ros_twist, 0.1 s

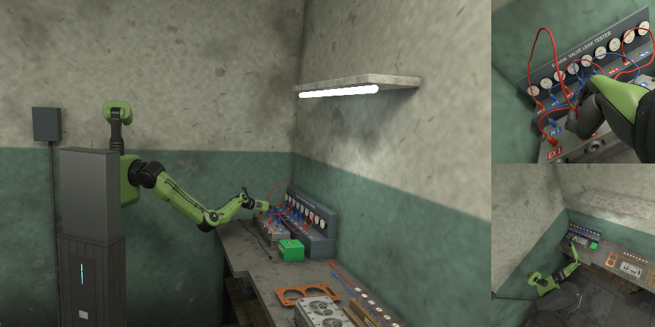R 651 -559 948, 88 3 -48, 5 -100 1, 1, tips 20 35 106, 18 57 108, 6 45 63, -10 43 56. Base. Camera -1133 -1007 1513, 94 31 -16, 32 -95 5

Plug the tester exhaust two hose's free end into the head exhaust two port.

twist: {linear: {x: 0.016, y: -0.012, z: -0.094}, angular: {x: 0.00, y: 0.00, z: 0.00}}
gripper: {position: 0.000}
thumb: {thumb_x: 0.000, thumb_y: 0.000, thumb_z: 0.000}
index: {index_x: 0.000, index_y: 0.000, index_z: 0.000}
middle: {middle_x: 0.000, middle_y: 0.000, middle_z: 0.000}
ring: {ring_x: 0.000, ring_y: 0.000, ring_z: 0.000}
cmd_vel: {linear: {x: 0.000, y: 0.000}, angular: {z: 0.00}}
